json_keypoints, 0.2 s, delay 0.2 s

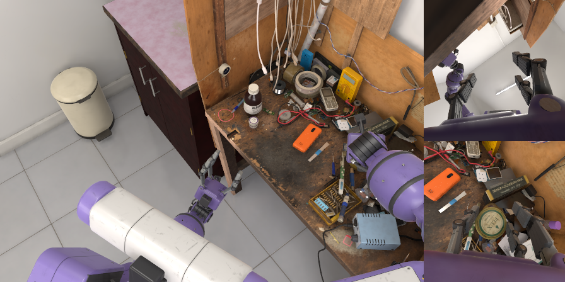R 680 -443 115, 55 -19 -81, -7 -98 18, 71. L 612 -37 25, 31 -34 89, 40 90 20, 88. Camera 14 -158 1107, 53 14 -83, 16 -98 -6
{"right": {"points": [613.7, -420.0, 212.0, 683.1, -398.3, 106.3, 677.0, -487.2, 123.0]}, "left": {"points": [575.3, 3.2, -82.3, 633.3, 10.9, 35.5, 590.6, -85.5, 13.6]}}

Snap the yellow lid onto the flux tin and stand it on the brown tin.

{"right": {"points": [631.4, -431.7, 190.3, 700.4, -422.8, 87.2, 696.0, -486.7, 99.3]}, "left": {"points": [575.1, 3.4, -82.1, 633.0, 11.0, 35.7, 590.4, -85.4, 13.7]}}
